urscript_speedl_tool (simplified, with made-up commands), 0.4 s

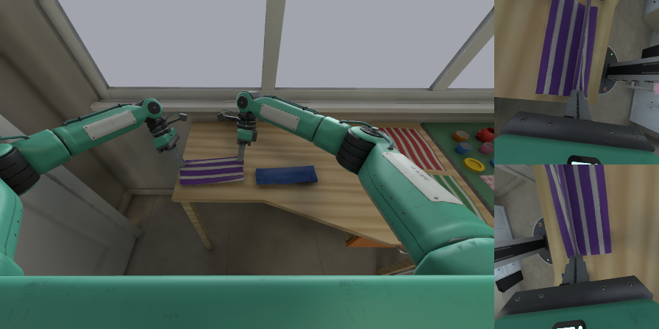R -26 580 482, -17 89 -42, -4 42 91, 2. L -249 585 465, 38 84 -39, 3 -43 -90, 2. Base. Head 0 52. Camera 1394, 0 79 61, 100 0 0

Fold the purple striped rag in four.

right: speedl(in_tool([0.000, 0.068, 0.018, 0.20, -0.03, 0.03]), a=5)
right: rq_move(251)
left: speedl(in_tool([-0.008, -0.058, 0.019, -0.17, -0.02, -0.08]), a=5)
left: rq_move(255)
set_base([0.000, 0.000, 0.000])
set_head([0.00, 0.00])
